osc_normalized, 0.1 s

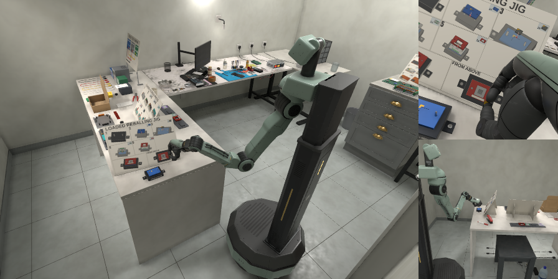R 518 463 106, 29 25 -92, 92 -32 20, 3, tips 22 40 129, 24 70 131, 8 54 77, -14 51 69. Base. Camera -397 1086 1019, 56 -59 -58, -70 -71 4

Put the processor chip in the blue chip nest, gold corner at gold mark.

[0.030, 0.086, -0.042, -0.045, 0.058, -0.002, 1.00, 0.000, 0.000, 0.000, 0.000, 0.000, 0.000, 0.000, 0.000, 0.000, 0.000, 0.000, 0.000, 0.000, 0.000, 0.000]
